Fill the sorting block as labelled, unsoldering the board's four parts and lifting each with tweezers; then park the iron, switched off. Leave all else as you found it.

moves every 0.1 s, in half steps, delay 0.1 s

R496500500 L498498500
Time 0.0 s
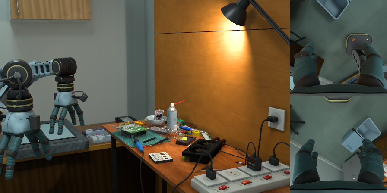C510 R426577443500600500542500591112t519434631i519566631m481566631r481434631e354539422 L428582546500600500458500409112t519566631i519434631m481434631r481566631e369540593

R496496500 L498496500
R496486500e502490502 L496486500e502488500
R498472500e502476502 L496474498e502474500
R498460500e502460500 L496458498e502458500
R498448498e502452502 L498446500e502448498
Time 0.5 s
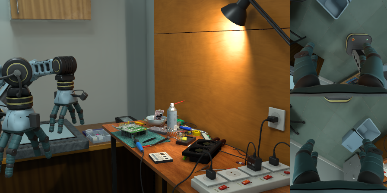C510 R426575443500600500542500591112t519434631i519566631m481566631r481434631e354537422 L428580546500600500458500409112t519566631i519434631m481434631r481566631e369538593

R496436498e504448504 L498436500e500442496
R496432500e503448506 L498434500e500442496
R496438500e504450504 L496438498e500444496
R496446500e502450504 L496444500e502448498
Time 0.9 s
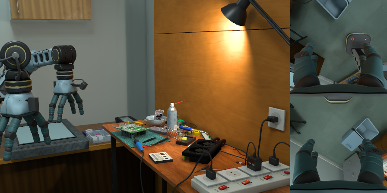C510 R426564443500600500542500591112t519434631i519566631m481566631r481434631e354528422 L428569546500600500458500409112t519566631i519434631m481434631r481566631e369529593

R498452500e502452500 L498450500e502450500
R498448500e502450502 L498448500e502448500
R496446500e502450500 L498446498e502446498
R496446498e502450502 L496446498e502448498
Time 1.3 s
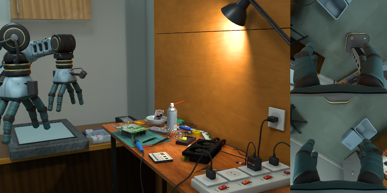C510 R426555443500600500542500591112t519434631i519566631m481566631r481434631e354519423 L428560546500600500458500409112t519566631i519434631m481434631r481566631e369519593

R496448498e502450502 L496448500e502450500
R496448498e502450502 L496448500e502450500
R496448500e502450502 L498448500e502448498
R496450500e502452500 L498450500e502448498
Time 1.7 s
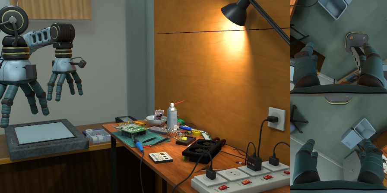C510 R426546443500600500542500591112t519434631i519566631m481566631r481434631e354510423 L428551546500600500458500409112t519566631i519434631m481434631r481566631e369510593

R496452500e502452500 L496450500e502450500
R498454500e502452500 L496452498e502450500
R498460500e500450496 L496458498e502452502
R496472498e500462496 L498470500e502464502
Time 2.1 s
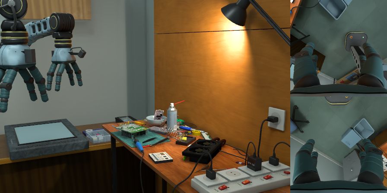C510 R426537443500600500542500591112t519434631i519566631m481566631r481434631e354501422 L428542546500600500458500409112t519566631i519434631m481434631r481566631e369501593

R496484498 L498484500
hold
hold
hold
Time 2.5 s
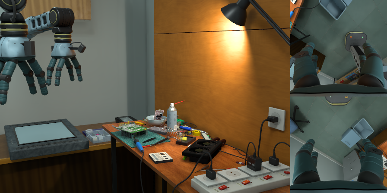C510 R426534443500600500542500591112t519434631i519566631m481566631r481434631e354496422 L428538546500600500458500409112t519566631i519434631m481434631r481566631e369497593

hold
B501502502
B502508507
B504517513
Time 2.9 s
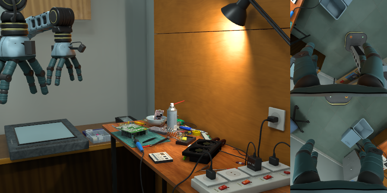C510 R427533444500600500542500591112t519434631i519566631m481566631r481434631e354496422 L428538546500600500459500409112t519566631i519434631m481434631r481566631e369497593

B507526520
B509533527
B511540533
B512547538
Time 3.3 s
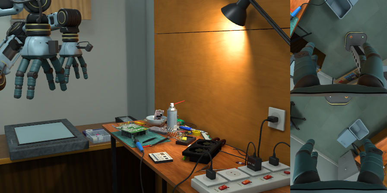C510 R437534461500600500536500593112t519434631i519566631m481566631r481434631e365496433 L432538563500600500465500406112t519566631i519434631m481434631r481566631e370497604

B513552542
B514556545
B514560548
B515562550
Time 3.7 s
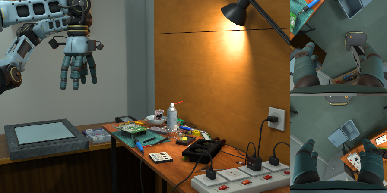C510 R455533496500600500524500597112t519434631i519566631m481566631r481434631e386496457 L437538597500600500477500403112t519566631i519434631m481434631r481566631e370497628

B515562550
B515561549
B514560548
B514557546
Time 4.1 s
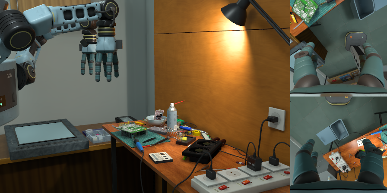C510 R470534539500600500509500600112t519434631i519566631m481566631r481434631e407496490 L437538636500600500491500400112t519566631i519434631m481434631r481566631e366497657

B513553542
B512547538
B510541533
B509533528
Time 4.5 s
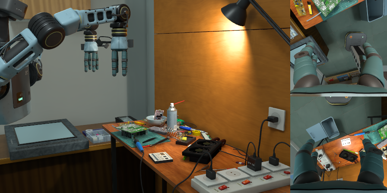C510 R477534576500600500497500600112t519434631i519566631m481566631r481434631e421495521 L433538669500600499503499400112t519566631i519434631m481434631r481566631e359497681

B507526521
B505518514
B502509507
B504503504
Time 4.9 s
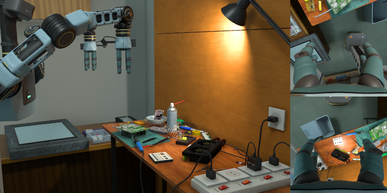C510 R478533593500600500491500600112t519434631i519566631m481566631r481434631e426495537 L429538683500600500509500400112t519566631i519434631m481434631r481566631e355496693

B511504506
B521508512
B531512518
B540516523
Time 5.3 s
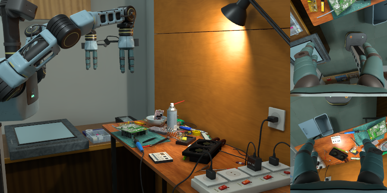C510 R483533597500600500489500599112t519434631i519566631m481566631r481434631e432496542 L431538686500600500512500401112t519566631i519434631m481434631r481566631e357496696

B547520526
B552522529
B554522531
B554522532
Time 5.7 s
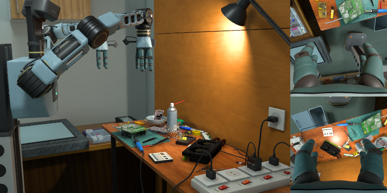C510 R502534620500600500481500598112t519434631i519566631m481566631r481434631e452496558 L443538704500600500520500402112t519566631i519434631m481434631r481566631e366497706

B552522530
B548520527
B542517524
B534514520
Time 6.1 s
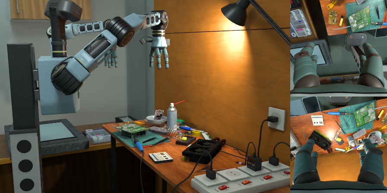C510 R518534644500600500472500596112t519434631i519566631m481566631r481434631e475495578 L452539723500600499528500404112t519566631i519434631m481434631r481566631e376497718

B524510514
B514506508
hold
hold
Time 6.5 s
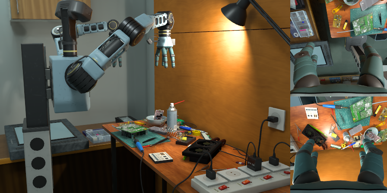C510 R524534654500600500469500595112t519434631i519566631m481566631r481434631e485495588 L456538731500600500531500405112t519566631i519434631m481434631r481566631e380497724

hold
hold
hold
hold
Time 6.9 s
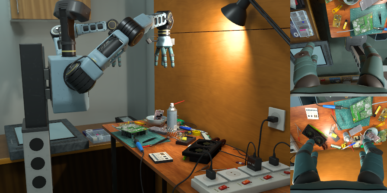C510 R524533654500600500469500595112t519434631i519566631m481566631r481434631e486496589 L455538730500600500531500405112t519566631i519434631m481434631r481566631e380497725

hold
hold
hold
hold
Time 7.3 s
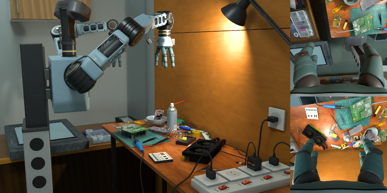C510 R524533654500600500469500595112t519434631i519566631m481566631r481434631e486496589 L455538730500600500531500405112t519566631i519434631m481434631r481566631e380497725

hold
hold
L498504496498498500500
L498516496496496498500
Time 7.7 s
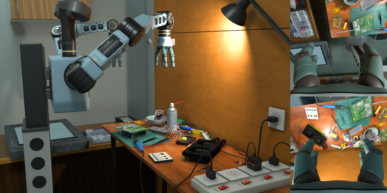C510 R524534654500600500469500595112t519434631i519566631m481566631r481434631e486496589 L455538730500600500531500405112t519566631i519434631m481434631r481566631e380497725

L499530494492494497500
L499546492487492494500e489520511
L500560486481490494500e486526513
L501576478477488493500e484532516
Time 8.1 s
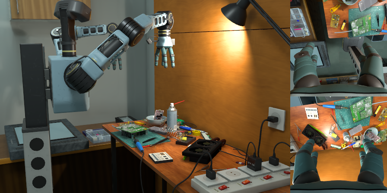C510 R524533654500600500469500595112t519434631i519566631m481566631r481434631e486496589 L456545730502600494535493407112t519566631i519434631m481434631r481566631e379499726

L502588466471486493500
L504598450467484492500
L506604428461484491500e485560528
L509608406455484491500e489566529
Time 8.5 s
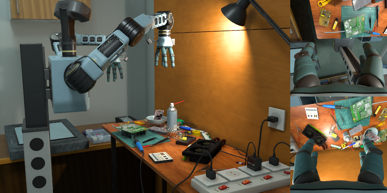C510 R524533654500600500469500595112t519434631i519566631m481566631r481434631e486496589 L456561723508597476542475413112t519566631i519434631m481434631r481566631e376506730

L521606392455486487500e494578534
L557602408472498465500e506590537
L608580456506514432500e518592536
L652544506540530402500e531584532
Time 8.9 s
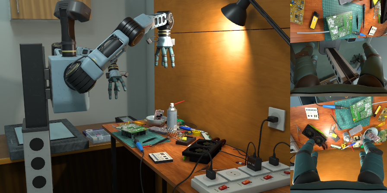C510 R524533654500600500469500595112t519434631i519566631m481566631r481434631e486496589 L463580706521587456542451423112t519566631i519434631m481434631r481566631e375519735

L675498533564540385500e537574526
L682454527579548376500e541566525
L673414502588554369500
L653382462592560366500
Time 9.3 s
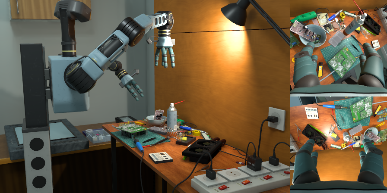C510 R524533654500600500469500595112t519434631i519566631m481566631r481434631e486496589 L495579711567569473490472405112t519566631i519434631m481434631r481566631e382534741

Re500502502 L625360416595566362500e565550514
L585352373597572360500e573544511
L541356338599578359500
L495368318605582357500
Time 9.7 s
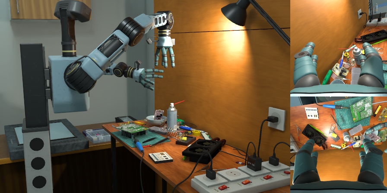C510 R524533654500600500469500595112t519434631i519566631m481566631r481434631e486495589 L517555695591517463459549423112t519566631i519434631m481434631r481566631e394543743

L455384318616582350500
L422410326627578340500e575492499
L398450343633576330500e573480494
L389496368633578330500e567470494
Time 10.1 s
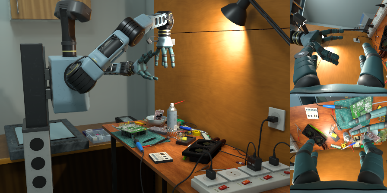C510 R524533654500600500469500595112t519434631i519566631m481566631r481434631e486496589 L508535662559486421513599492112t519566631i519434631m481434631r481566631e407546744

L395544401630580338500e563464491
L412580441624580349500e556454488
L436602480620582365500e554450486
L458610517616584387500e552450484
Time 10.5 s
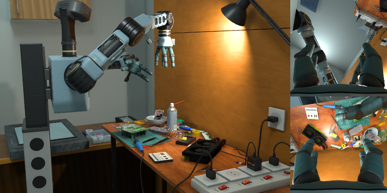C510 R524533654500600500469500595112t519434631i519566631m481566631r481434631e486495589 L489544645514522403593532521112t519566631i519434631m481434631r481566631e418540742

L472610547613582409500e548450482
L482602568611576432500e543448481
L488588585606568454500
L493568592600556469500
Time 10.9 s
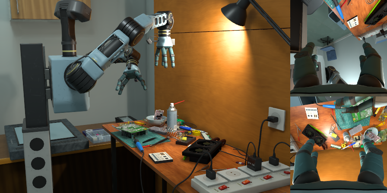C510 R524533654500600500469500595112t519434631i519566631m481566631r481434631e486495589 L483565654498575434594479473112t519566631i519434631m481434631r481566631e425532740

L499546591591544480500
L504528583578534485500
L506512569564526489500
L506502553547518491500
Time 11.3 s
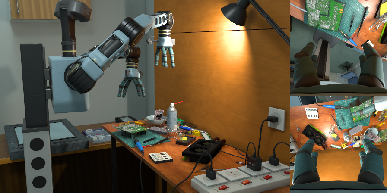C510 R524533654500600500469500595112t519434631i519566631m481566631r481434631e485496589 L482574671497598481580491441112t519566631i519434631m481434631r481566631e430525737

L506498535533510494500
L504496519519506496500
hold
hold
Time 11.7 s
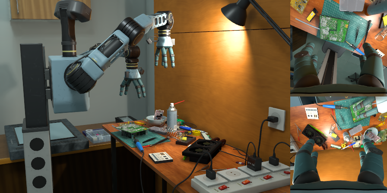C510 R524533654500600500469500595112t519434631i519566631m481566631r481434631e485496589 L483574678500600500576500435112t519566631i519434631m481434631r481566631e432522735

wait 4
L498498496
hold
L498498496
L498498496
hold
hold
R506504462500498496500t500507500i500493500m500493500r500507500 L498504496t500493500i500507500m500507500r500493500
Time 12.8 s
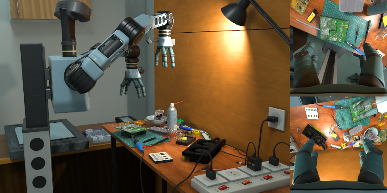C510 R524533654500600500469500595112t519434631i519566631m481566631r481434631e485496589 L483574677500600500576500435112t519566631i519434631m481434631r481566631e433522734

R517512425501494494500t500512500i500488500m500488500r500512500 L501510492t500488500i500512500m500512500r500488500
R525518388501492492500t500511500r500511500 L501514488t500488500i500512500m500512500r500488500
R529522369499492492500t500511499i500489499m500489499r500511499 L504516486t500489500i500511500m500511500r500489500
R532524363499492492500t500511500i500489500m500489500r500511500 L501520488t500489500i500511500m500511500r500489500
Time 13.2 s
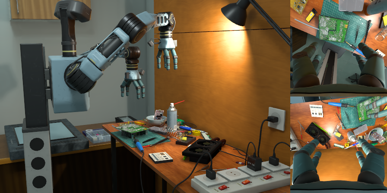C510 R527536641504600501466501594093t519446631i519555631m481555631r481445632e488492577 L484576676500600500576500435092t519554631i519445631m481445631r481555631e434522734

R532526363499492492500t500511500i500489500m500489500r500511500 L501524490t500489500i500511500m500511500r500489500
R532528363499492494500t500512500i500488500m500488500r500512500 L501528490t500489500i500511500m500511500r500489500
R532528363499492494500t500512500i500489500m500489500r500511500e493520384 L503528488t500489500i500511500m500511500r500489500
R532530363499492492500t500512500i500489500m500489500r500511500e487526390 L503530488t500489500i500511500m500511500r500489500
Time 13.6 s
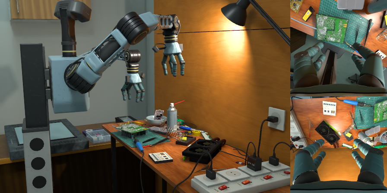C510 R533541617509600501461503592066t519460631i519542631m481542631r481458631e489493553 L484580675500600500576500435067t519541631i519457631m481457631r481543631e435523734

R532530363497492492500t500511500i500488500m500488500r500512500e488544392 L503530488t500488500i500511500m500511500r500489500
R532532363497492492500t500505500i500489500m500489500r500511500 L501532490500498500500t500488500i500512500m500512500r500488500
R534534363499492492500t500504500i500495500m500495500r500505500 L501532492t500487500i500512500m500512500r500488500
R534536365499492492500r500502499e481572405 L501534492t500487500i500513500m500513500r500487500
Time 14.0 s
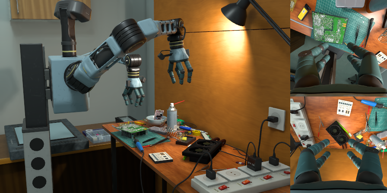C510 R539546593515599502457505590042t519471631i519530631m481530631r481470631e487500533 L485586673500600500576500435040t519526632i519470632m481470632r481530632e438525733

R534536365499494492500t500507499i500492498m500492498r500508498 L501532492t500494499i500513499m500513499r500487499
R534538365499494492500t500501500i500499500m500499500r500501500 L501532494t500494499i500506499m500506499r500494499
R534540365499494490500i500499500m500499500r500501500 L500532496i500506500m500506500r500494500
R532542367497492490500 L500530496t500496499i500505498m500505498r500495498
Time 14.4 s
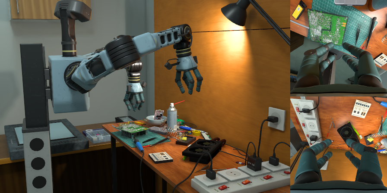C510 R546553569520598504453506588034t519475631i519526631m481526631r481474631e482513516 L486592671500600500576500435017t519516631i519482631m481482631r481518631e440528732

R532544367497492490500 L498528496t500489496i500518493m500518493r500482493
R532546367499492492500 L498526496t500497499i500506498m500506498r500494498
R532548367499494492500 L498526498t500491497i500514494m500514494r500485494
R531552369499494492500 L500524500t500506503i500493504m500493504r500507504
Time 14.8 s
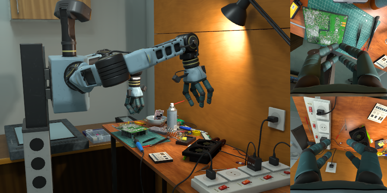C510 R552561546525597506448508585037t519473631i519527631m481527631r481474631e475526506 L486597671500600500576500435000t519509629i519493628m481493628r481507628e441530731

R531556371499494490500 L498522500
R531560373499492490500 L498520500m500493503
R529566374499494490500 L498520500r500504501
R528572378499494492500 L498518500
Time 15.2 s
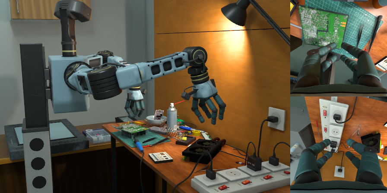C510 R558571523530595508445510583037t519473631i519527631m481527631r481474631e469535501 L486601670500600500576500435010t519514631i519487631m481487631r481513631e442532731

R525580386499494492500 L498516502i500499500
R521586404499494492500 L498514502
R517588421499496492500 L498512502
R510578445499496492500 L498510500
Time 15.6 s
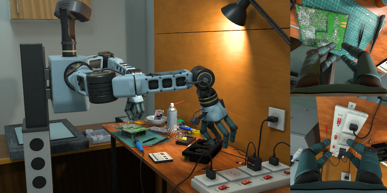C510 R562586504533594510442512580037t519473631i519527631m481527631r481474631e467539500 L486604670500600500576500435011t519514631i519486631m481486631r481514631e442533731

R506564464 L498510500
R502538482
R499516492
hold
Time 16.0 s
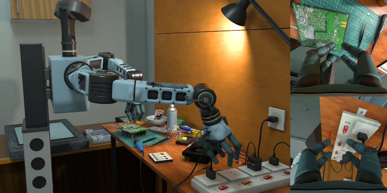C510 R564597498536593511441514579037t519473631i519527631m481527631r481474631e468539501 L486606670500600500576500435012t519514631i519486631m481486631r481514631e443534731

hold
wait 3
R498496502 L498500504
R496496504 L497500506
hold
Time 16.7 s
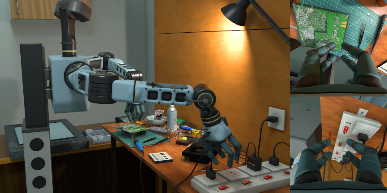C510 R564597498536593510441514579037t519473631i519527631m481527631r481474631e468539501 L486606670500600500576500435012t519514631i519486631m481486631r481514631e443534731

hold
hold
R504514502
R512532503500500498500
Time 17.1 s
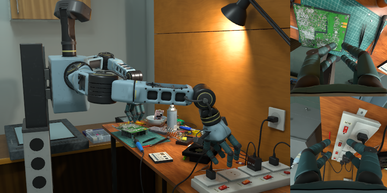C510 R564597498536593510441514579037t519473631i519527631m481527631r481474631e468540501 L486606671500600500576500435012t519514631i519486631m481486631r481514631e442534731

R517546506
R518550504
R518550504e532504518 Le504500498
R518548504e532508520
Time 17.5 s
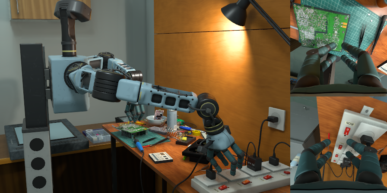C510 R567605499536593511441514579037t519473631i519527631m481527631r481474631e472538503 L486606671500600500576500435012t519514631i519486631m481486631r481514631e442534731

R517546506e536510520
R515542506e532508522
R513538506
R509530505
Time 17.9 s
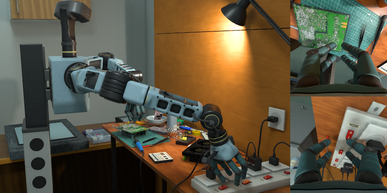C510 R571614500536593511441514579037t519473631i519527631m481527631r481474631e477540506 L486606671500600500576500435012t519514631i519486631m481486631r481514631e442534731

R506518503
R498504502
R488478497
R479450493
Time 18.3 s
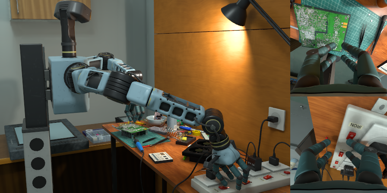C510 R572616500536593511441514579036t519473631i519526631m481527631r481474631e480541508 L486606671500600500576500435012t519514631i519486631m481486631r481514631e442534731

R477414489500496500500
R477390491500490502500
R473378507497482506500
R464376530497476508500 L498500502
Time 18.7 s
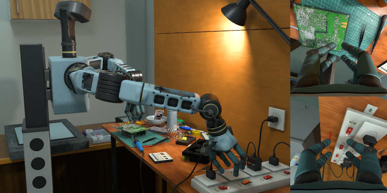C510 R568602498536593512438514577037t519473631i519527631m481527631r481474631e474539504 L486606671500600500576500435012t519514631i519486631m481486631r481514631e442534731

R451390559497472510500
R436408583497470510500
R428430602495470509500
R423446612495470509500
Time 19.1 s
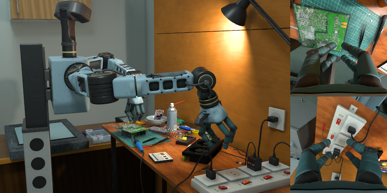C510 R559584509529595514426513566037t519473631i519527631m481527631r481473631e468539501 L486606671500600500576500435012t519514631i519486631m481486631r481514631e442534731

R422462618495470511500
R421472622495470511500
R421482624495470511500
R421488624495470509500
